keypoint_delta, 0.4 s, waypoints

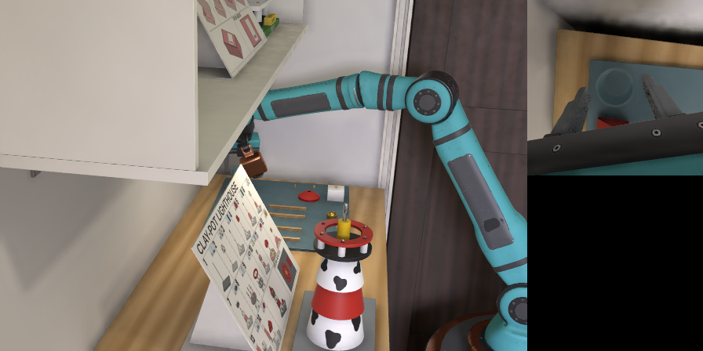R -58 734 1913, -6 94 34, 98 0 19, 67. Camera 1557, 1 37 93, 100 -3 0

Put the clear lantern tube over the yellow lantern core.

R501508501504499499495500497
